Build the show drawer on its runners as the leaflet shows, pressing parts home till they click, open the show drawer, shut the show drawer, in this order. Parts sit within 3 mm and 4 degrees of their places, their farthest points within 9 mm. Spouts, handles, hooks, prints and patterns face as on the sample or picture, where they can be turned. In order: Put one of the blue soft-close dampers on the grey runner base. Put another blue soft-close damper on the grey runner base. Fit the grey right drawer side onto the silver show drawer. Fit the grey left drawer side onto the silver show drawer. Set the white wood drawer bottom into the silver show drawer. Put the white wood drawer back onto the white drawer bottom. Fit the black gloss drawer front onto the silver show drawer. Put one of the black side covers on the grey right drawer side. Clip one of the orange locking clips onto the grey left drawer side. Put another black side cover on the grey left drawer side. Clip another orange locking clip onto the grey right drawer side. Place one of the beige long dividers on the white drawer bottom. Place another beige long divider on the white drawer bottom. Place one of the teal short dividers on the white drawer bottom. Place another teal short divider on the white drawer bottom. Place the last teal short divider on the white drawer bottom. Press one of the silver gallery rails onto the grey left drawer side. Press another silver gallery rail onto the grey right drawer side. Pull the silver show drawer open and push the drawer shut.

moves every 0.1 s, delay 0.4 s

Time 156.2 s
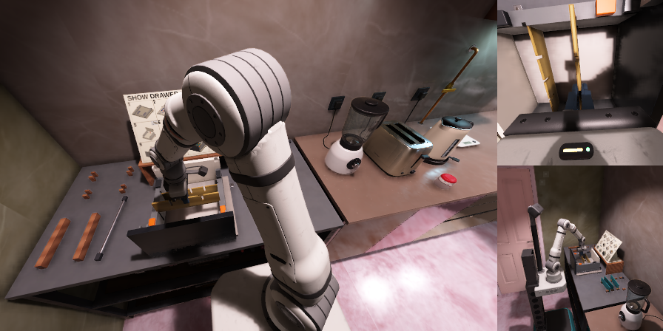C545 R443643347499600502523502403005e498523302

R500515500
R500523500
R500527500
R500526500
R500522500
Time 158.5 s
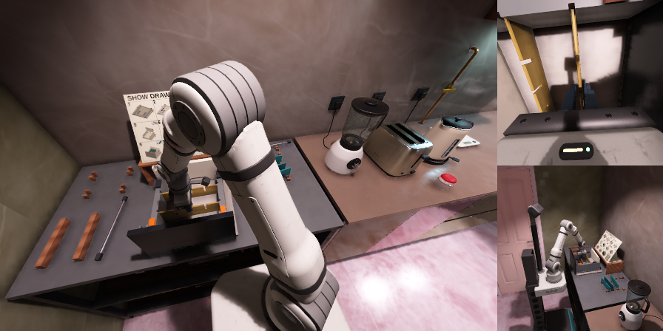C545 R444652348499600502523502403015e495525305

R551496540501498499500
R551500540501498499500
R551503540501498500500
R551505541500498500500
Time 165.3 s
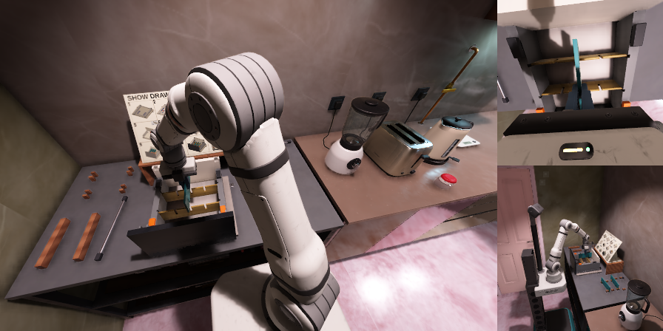C545 R441640359500600500597500523005e496525307

R500505500
R500508500
R500511500
R500518500
R500524500
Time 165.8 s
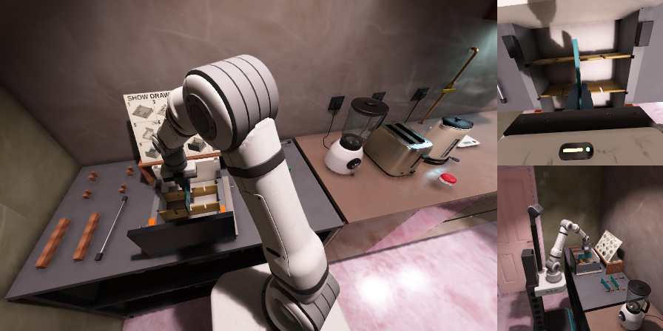C545 R441641359499600500597501523005e496526308

R500529500
R500530500
R500525500
R500517500
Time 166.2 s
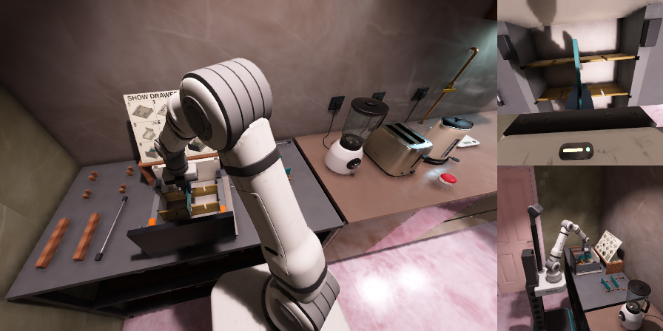C545 R441647359499600500597500523005e493528311

R500509500
hold
hold
R500501500
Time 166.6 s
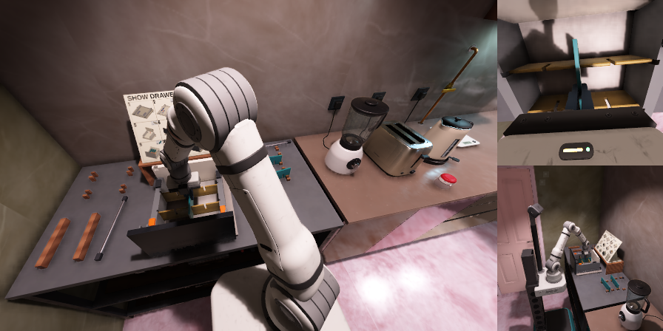C545 R441658359499600500597501523005e489532314

R500500500500500499510
hold
hold
hold
hold
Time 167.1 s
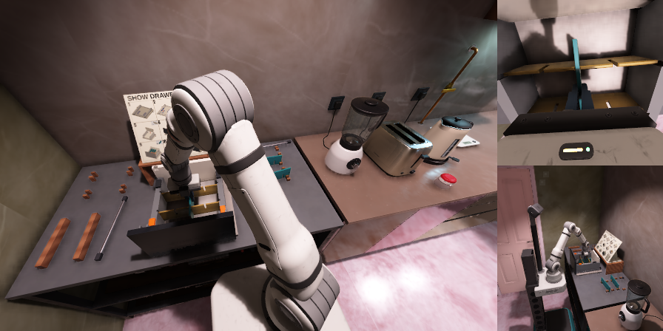C545 R441659359499600500597500523005e488532315

hold
R500498500
R500490500
R501481500
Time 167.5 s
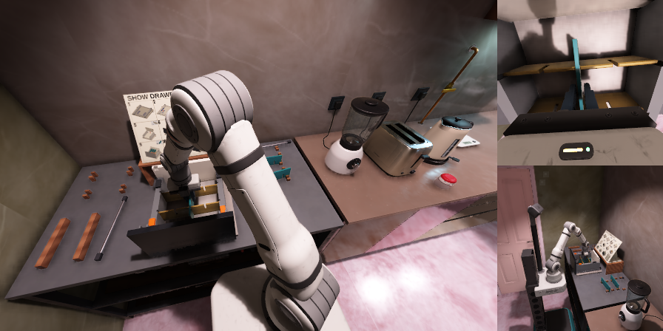C545 R441659359500600500597500523015e488532315

R504473502500502501500
R509470507500506501507
R522473517500513500500
R536479527500520500500
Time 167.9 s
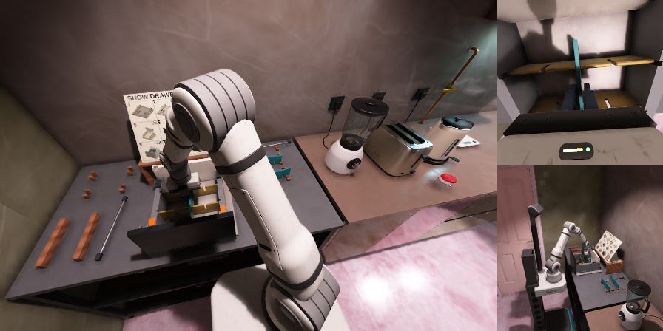C545 R441653359500600500597500523015e490530313

R544487534501524501500
R547492537501524501500
R547495538500523500500
R547497539500523500500
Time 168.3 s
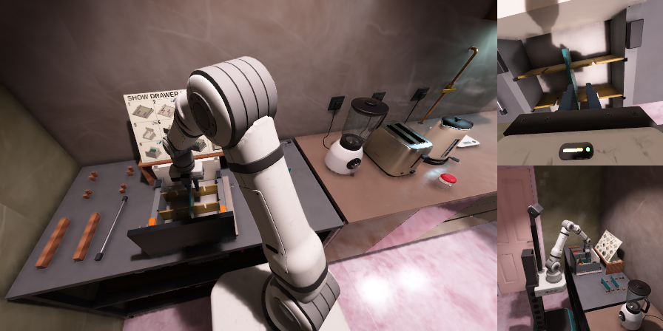C545 R450643366499600501600501505022e499526311

R547500539500523500500
R546501539500522500500
R546502539500522500500
R546503540501522500500
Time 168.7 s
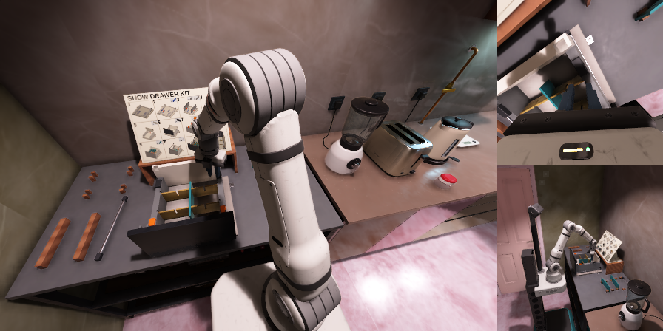C545 R470641382498600501595502470022e508525317

R546505540501522500500
R545507540500522500500
R544510540499523500500
R543512541500523499500
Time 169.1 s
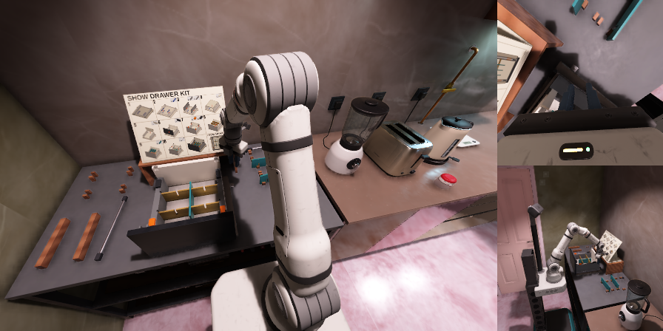C545 R489642399498600502581503441022e515529326

R543515540500523499500
R541519538500523499500
R535526534500521499500
R528530528500518499500
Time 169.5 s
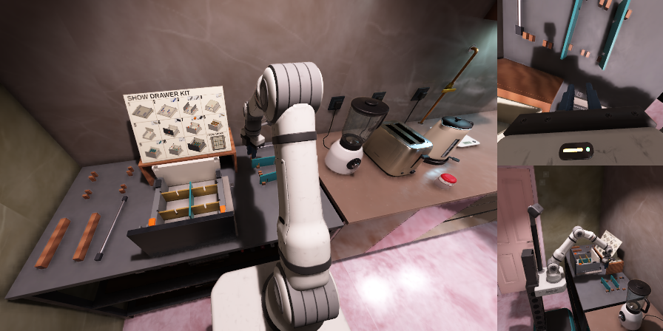C545 R510647419499600501553502415022e522536338

R516527517500511499500
R507520507500505499500
R501510502
hold
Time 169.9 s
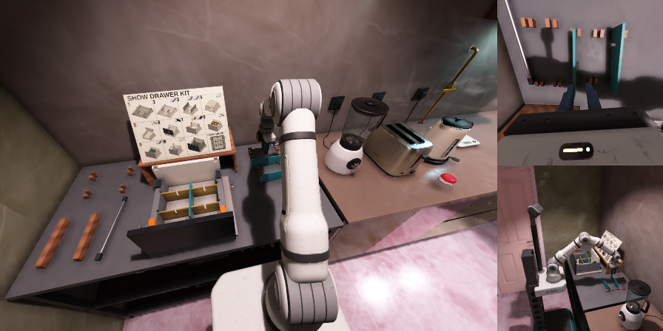C545 R523656432500600501528501404022e528549351

hold
hold
R500505499
R500512500
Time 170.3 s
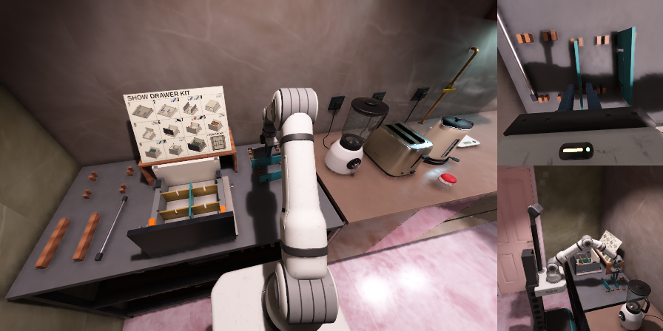C545 R525662434501600501524500403022e528553354

R501519500
R500521501
R500518500
R500512500
R500505499
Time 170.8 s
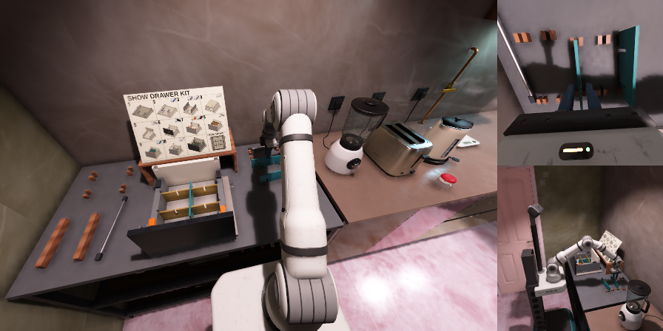C545 R525666434501600501524500403022e528555356

hold
R500500500
R500500500500500501478
hold
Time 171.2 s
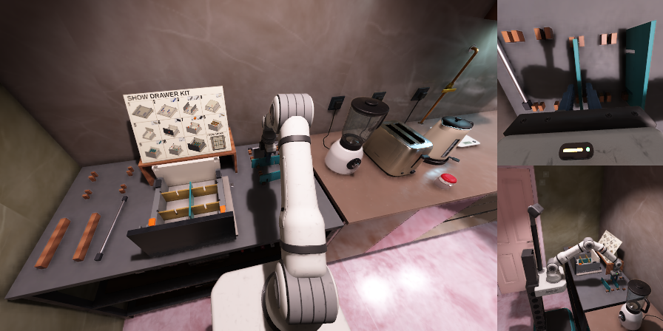C545 R525672434501600501524500403022e528558358

hold
hold
R500500500
hold
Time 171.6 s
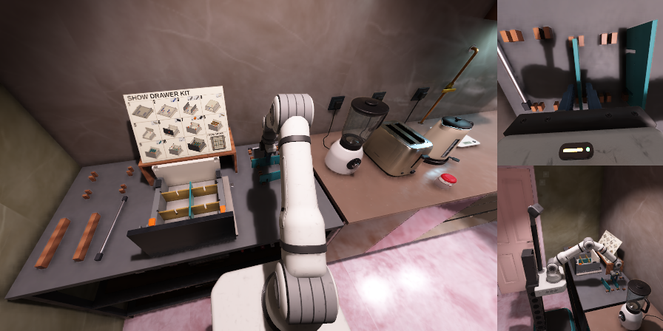C545 R525672434500600501524501403017e528558358

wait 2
R500493500
R500484499
R498472498501498500500
R493464494501496499500
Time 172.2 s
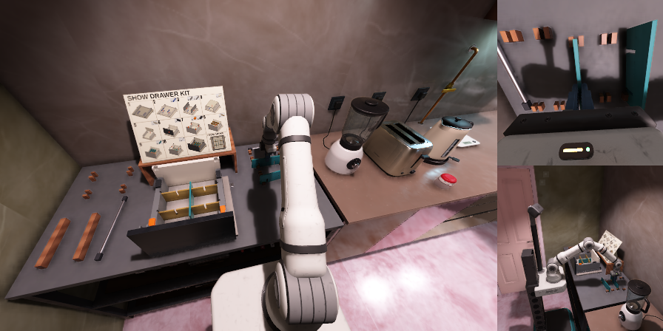C545 R525672434500600501524501403005e528558358

R483458485500491499500
R473457476500486499500
R466459471501483499500
R463463468501482499500
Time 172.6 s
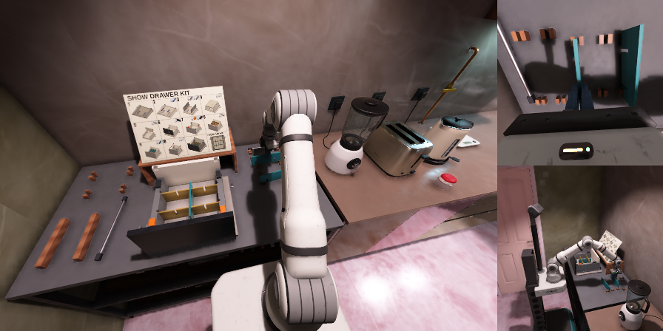C545 R524662433500600502526502404005e528552353

R461467466500481499500
R460469465500481500500
R459471464500482500500
R459473464500482499500
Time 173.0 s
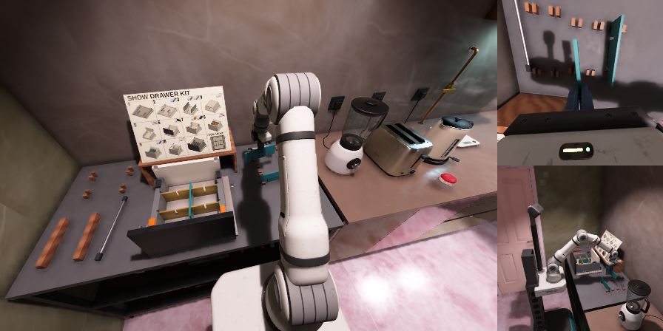C545 R511645421501600503548502412005e522538340

R458475464500482499500
R457477464500482500500
R456479463499482500500
R455481463499481499500
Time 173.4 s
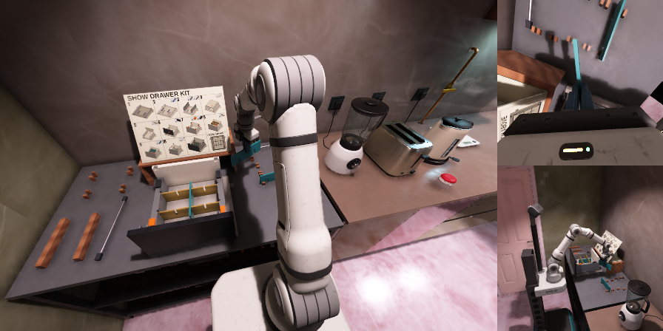C545 R493632406502600504570502429005e516528325

R454484463499481499500
R453486463499481500500
R452490463499480500500
R451495463499479500500
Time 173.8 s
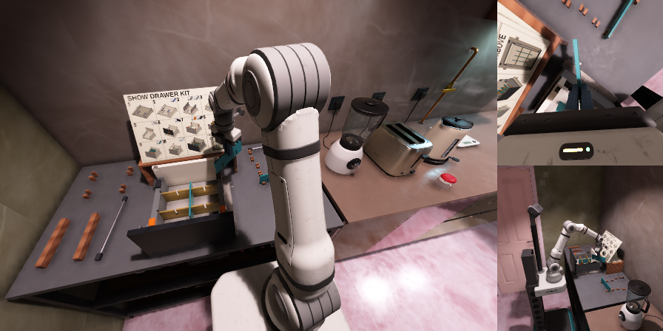C545 R475623390502600505587501451005e512522313

R450501464499479500500
R451507466498479501500
R452518469498478501500
R455527473498479501500
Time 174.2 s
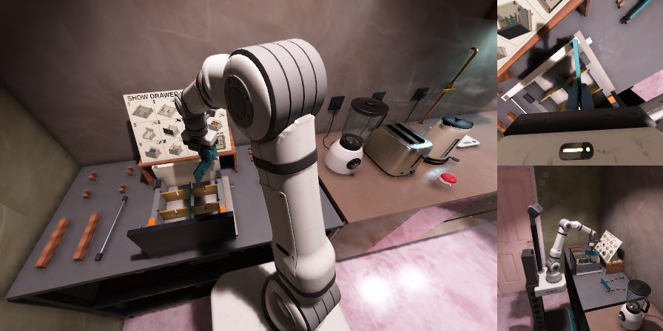C545 R452619372501600504598499482005e507521305

R464537479498482500500
R474541486498487501500
R486534493499493501500
R495522498500497501500
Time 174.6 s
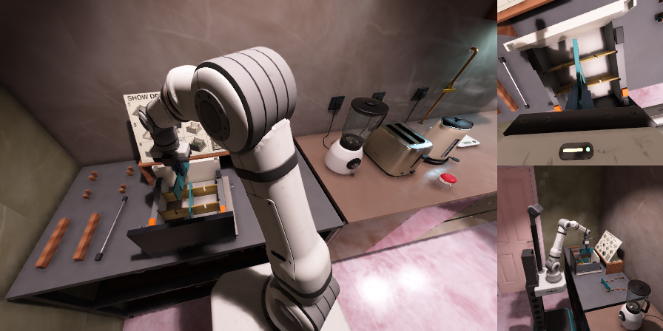C545 R432627358500600502599499514005e497524304

R500510499
R500503500500500500500
hold
R500500500
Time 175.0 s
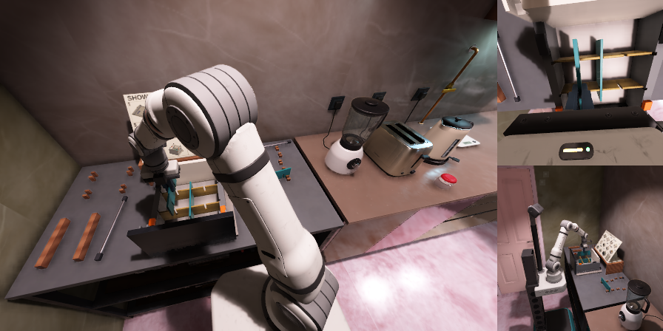C545 R427640355500600501597500523005e489529307

hold
R500502500
R500505500
R500508500
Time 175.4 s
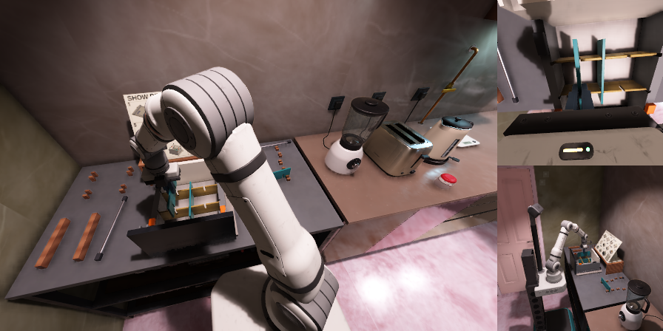C545 R427641356500600501597500523005e488529308

R500510500500501500500
R500517500
R500524500
R500530500
R500531500
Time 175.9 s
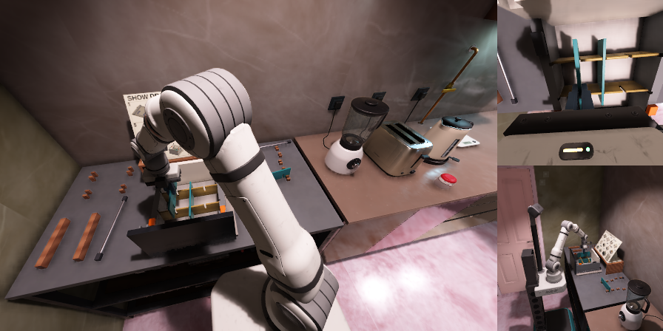C545 R427643356500600501597500523005e487530309

R500525500
R500517500
R500509500
hold
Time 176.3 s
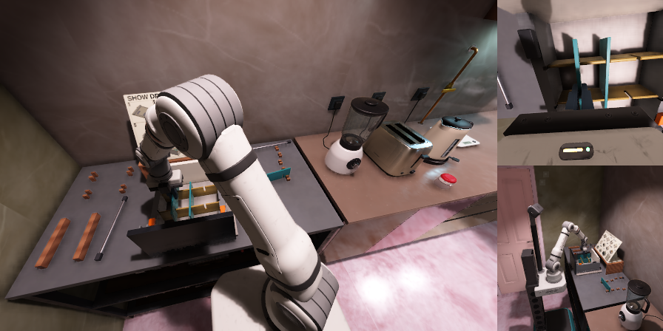C545 R427653356500600501597500522005e483534312

hold
R500501500
R500500500500500500510
hold
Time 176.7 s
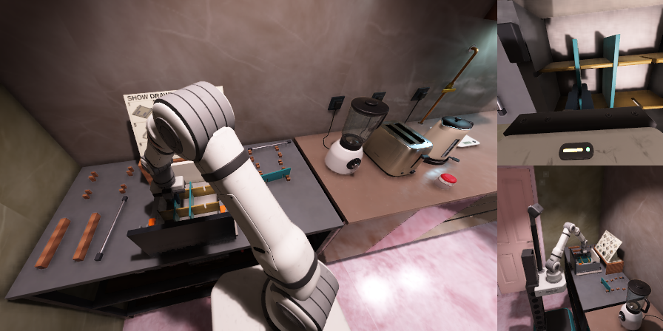C545 R427658356500600500597500522005e481536314

hold
hold
R500498500
R500489500
R501479501
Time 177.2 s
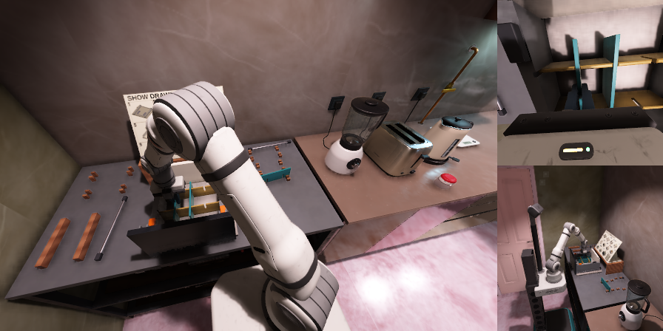C545 R427659356500600500597500522015e481536313

R505471502500502500500
R512468505500505500507
R528472513500512500500
R544479521500519500500
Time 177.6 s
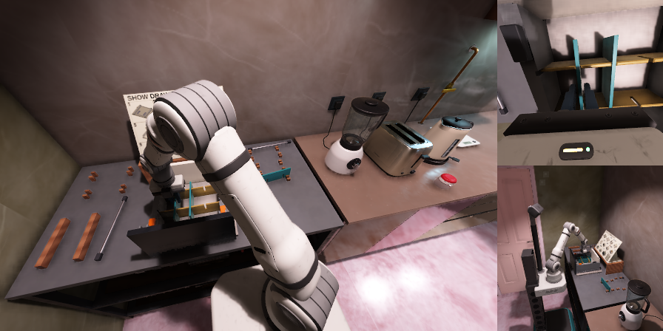C545 R427654356500600500597500522015e483534312

R554487526500521500500
R556493527500521500500
R557497526500521500500
R557500526500521499500
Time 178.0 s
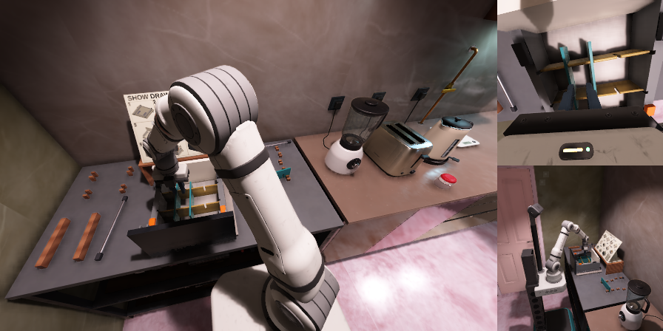C545 R438643361500600500600500506022e493528310

R557502527500520499500
R556504527501520499500
R557505526501520500500
R557506526500520500500
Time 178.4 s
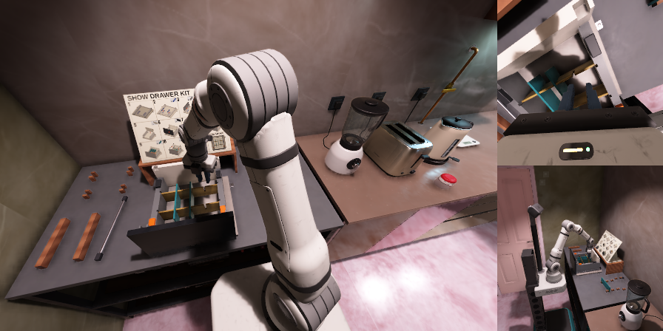C545 R462641373499600500597501475022e505524312

R557507526500520499500
R556509527500520499500
R556510526500520499500
R556512526501520499500
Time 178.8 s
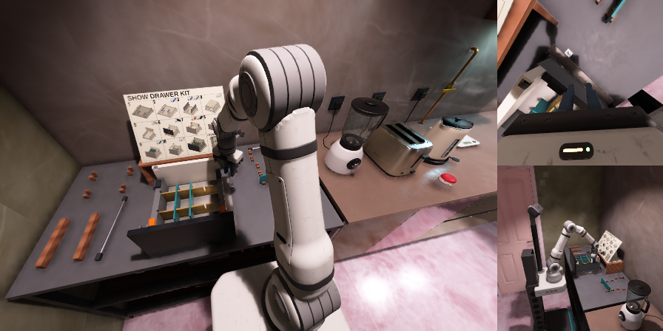C545 R486643385499600500585501447022e514524318

R556515526501521499500
R554517525500521500500
R549523523500520500500
R542527519500518499500
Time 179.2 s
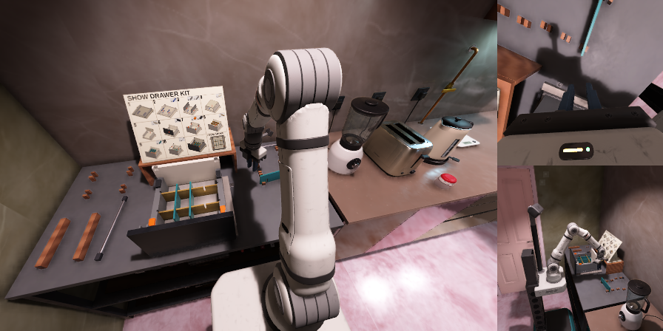C545 R510647396500600500566501425022e523527325

R526525512501512499500
R512519506501505499500
R503510501
R500503500500500500500
